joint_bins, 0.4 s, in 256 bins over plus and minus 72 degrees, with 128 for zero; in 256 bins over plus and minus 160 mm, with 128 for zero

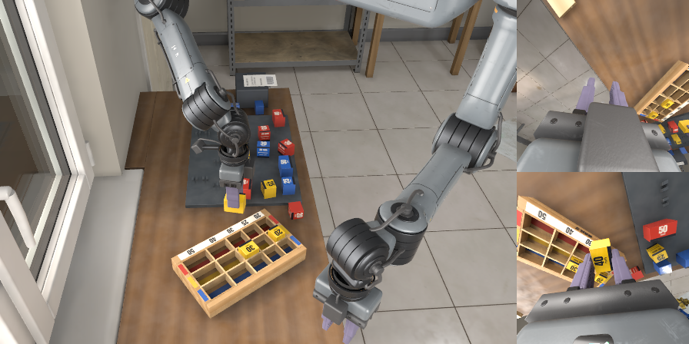R joints 38 42 -89 103 -59 -43 18, 277 -185 129, 0 0 -100, -87 -49 0, 33. L joints 5 -2 1 92 -21 -97 20, 460 213 204, 0 0 -100, 0 -100 0, 30. Torso joints 622. Base. Camera 895 374 946, -59 -46 -66, -63 78 1

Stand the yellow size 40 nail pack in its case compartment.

145 106 120 104 123 142 76 84 128 128 128 128 128 128 128 82 128 128 128 128
